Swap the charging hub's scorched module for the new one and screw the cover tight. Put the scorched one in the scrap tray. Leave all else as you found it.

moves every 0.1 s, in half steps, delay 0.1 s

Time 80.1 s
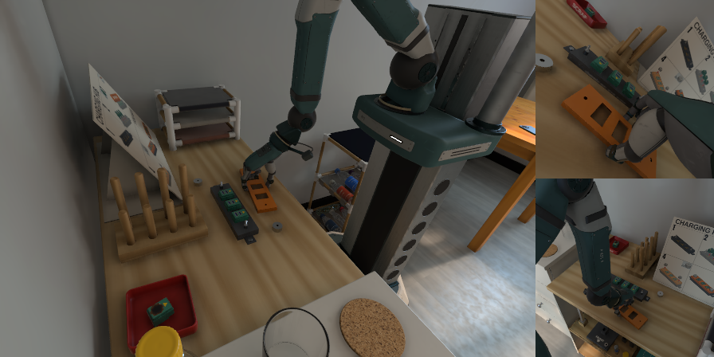C535 R502623417498600506405499469033t515512624i515578625m507543571e536483428

Ri502481497m500500497
hold
Rm500500497
R500496500
R500490500m500500497
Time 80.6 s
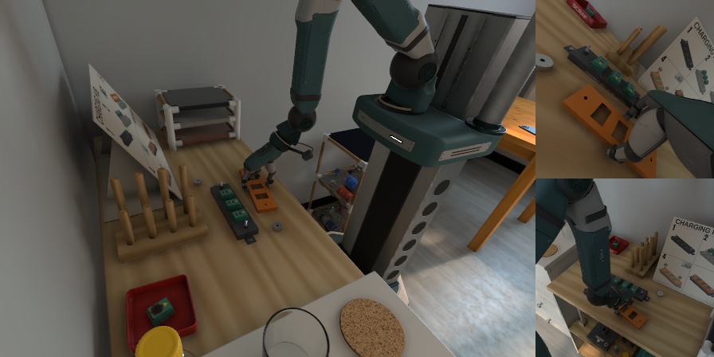C535 R502623417498600506405499469033t515513624i515578625m507543567e536483428

R500478500
R498466500
R496452496500498498500m500501499
R492446485500496498500
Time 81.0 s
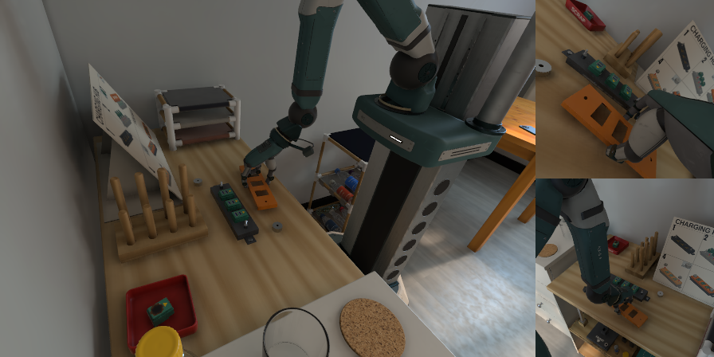C535 R502619417498600506405499469033t515513624i515578625m507543564e539479428

R472454457500490500500
R453472429500484500500
R443488412500482498500
R443494410500484498500
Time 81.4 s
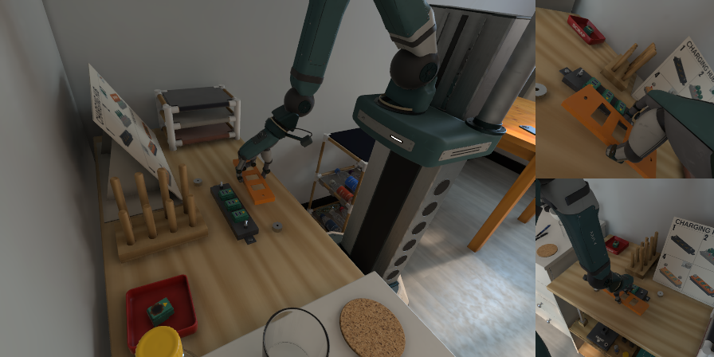C535 R497610409498600506407500463033t515513624i515578625m507544563e546473427

R454496425500488500500
R464500442500490502500
R481512466
R494520485
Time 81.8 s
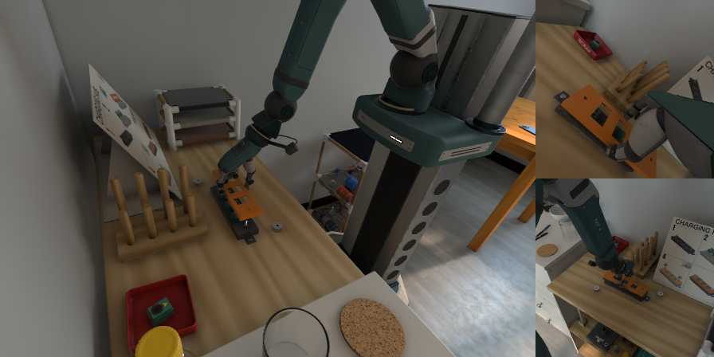C535 R487610394498600506411501454033t515513624i515578625m507544563e544476420

R500520496
R500514498
hold
R502502500500500500500
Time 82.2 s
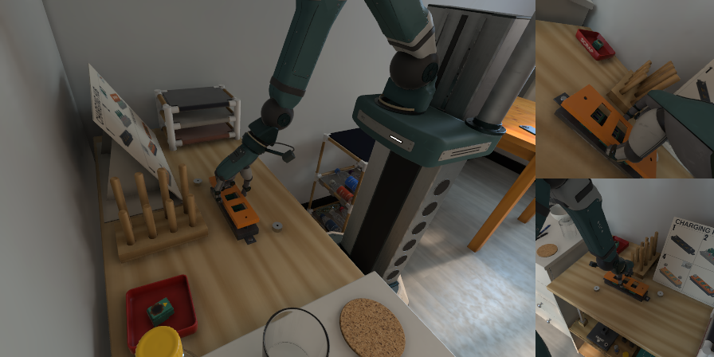C535 R486613392497600506412500453033t515513624i515578625m507544563e542479418

hold
R500500500
Rt502519497m500501499
hold
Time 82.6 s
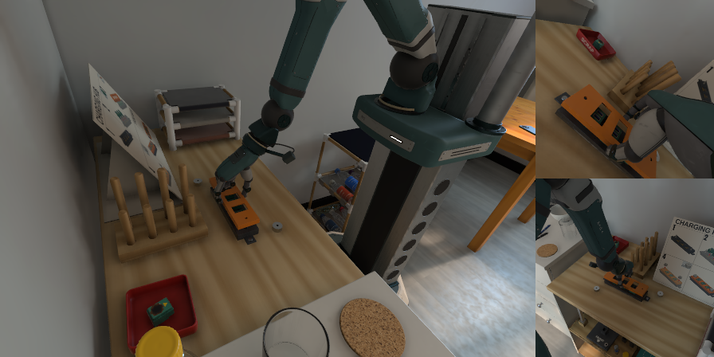C535 R486614392497600506412500453033t515513624i515578625m507545563e542479418

hold
R502504502498502500500
R502508502498502502500
R502510500
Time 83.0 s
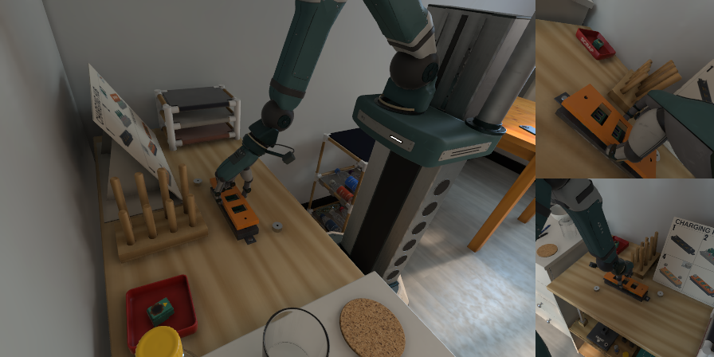C535 R486614392497600505411500454034t516513624i515578625m507545562e541480418

R500510500
R500512500
R500514500
R500514500
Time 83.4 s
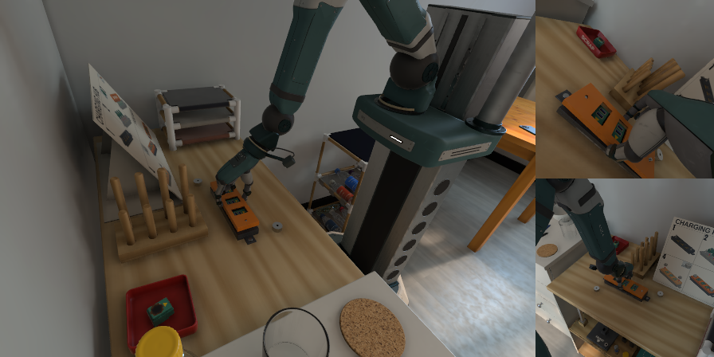C535 R486617392497600505411499454034t516513624i515578625m507545562e540481418

R500512500
hold
hold
hold
hold
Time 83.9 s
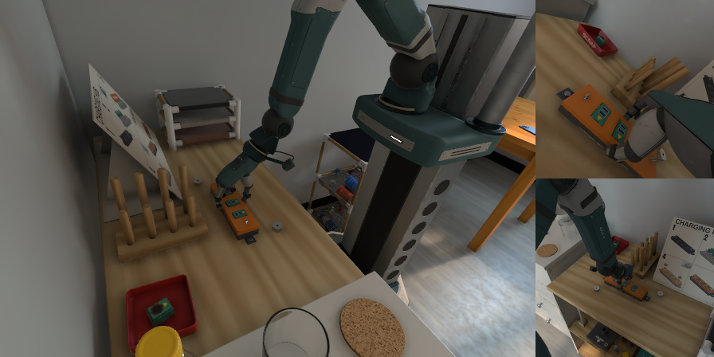C535 R486619392497600505411499454035t516512624i515579626m507545562e539483417

hold
Rt501510499i501490499
Rt500499500i500499500
Rt500498500i500502500
Rt500496500i500504500
Rt500494500i500508500m500499503
Rt500496500m500498507
Rt500499500i500503500m500498507
Rm500499507
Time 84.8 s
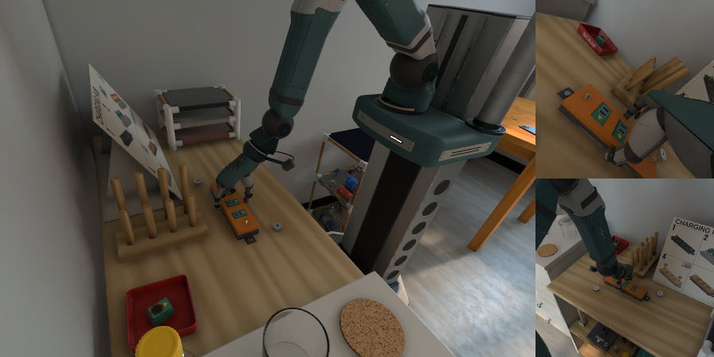C535 R486619392497600505411499454044t516507624i515586626m507544566e539483417

R500498500m500500505
R500494500t499500500
R500486500m500501502
R500478500
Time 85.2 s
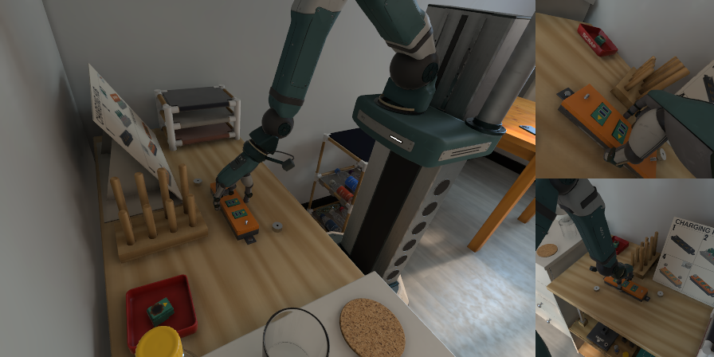C535 R486618392497600505411499454043t515507624i515586626m507543573e539483417

R506470497
R519464492498498500500
R540468480498494500500
R566480467498492498500
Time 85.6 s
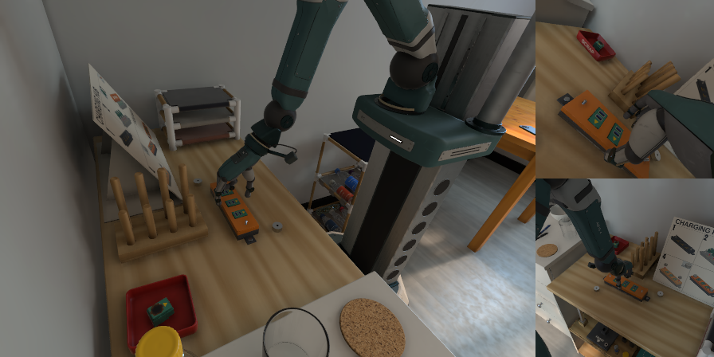C535 R488613391497600504411499454043t515507624i515586626m507544574e543478418

R585492455496488496500
R594500450496486496500
R592508451496486496500
R577520458496488496500
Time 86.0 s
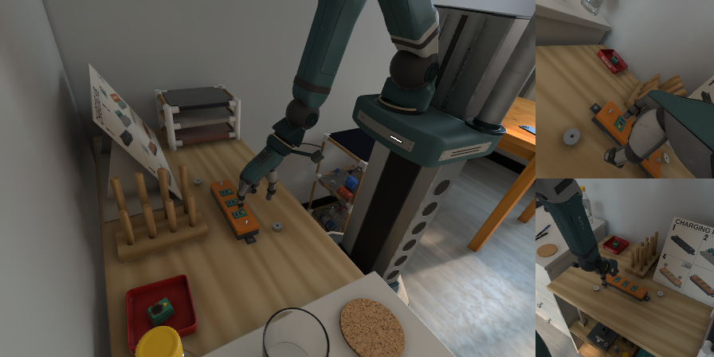C535 R504610383498600502415500447043t515507624i515586626m507544574e550474414

R554530469496492498500
R528536483
R509530493
hold
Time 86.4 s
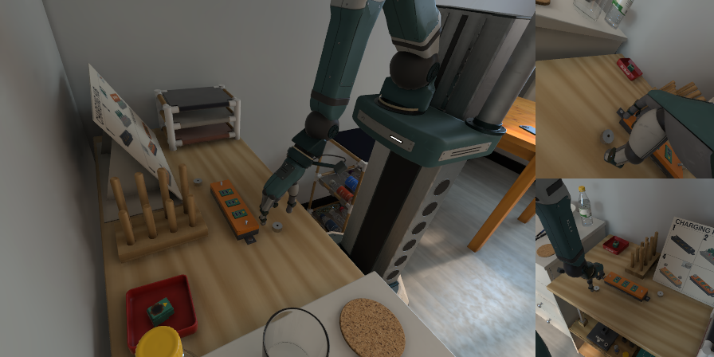C535 R515615378500600500419500442043t515507624i515586626m507544574e551477408

hold
hold
hold
hold
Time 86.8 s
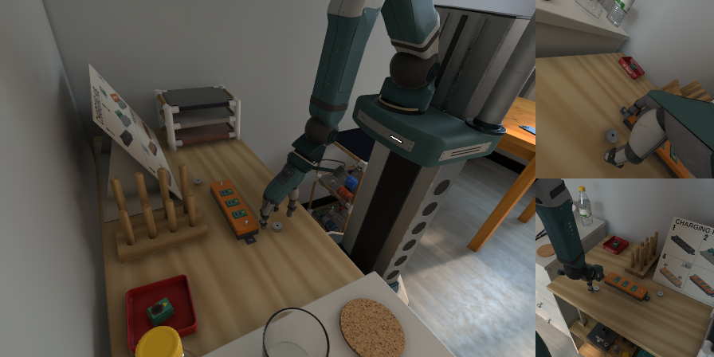C535 R515617377500600500419500442043t515507624i515586626m507544574e549478407

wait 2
R504510500t500505500i500496500
R506518503
R506522503t500505500i500496500
R502522500t500504500i500496500
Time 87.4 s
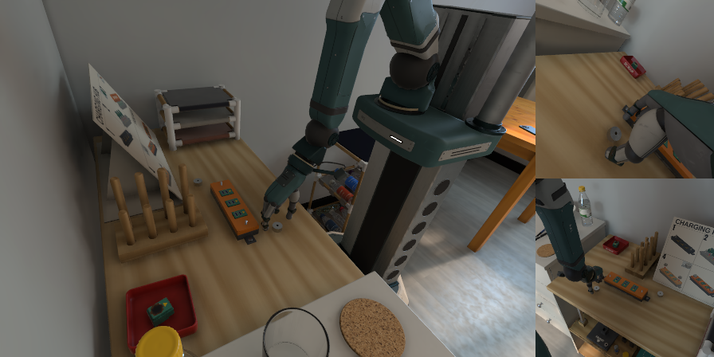C535 R516620378500600500419500442038t515511624i515583626m507544574e548480406

R500518500t500504500i500496500
R500514500i500495500
Rt500503500i500495500
Rt500504500i500494500
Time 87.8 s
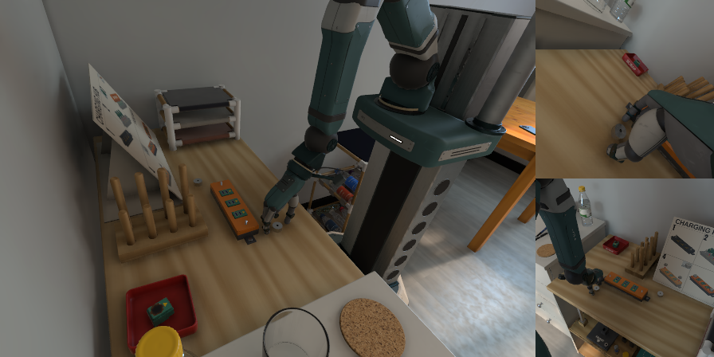C535 R516623378500600500419500442031t515515624i515578626m507544574e546483404

Rt500504500i500494500
Rt500504500i500494500
Rt500504500i500494500
Rt500504500i500494500
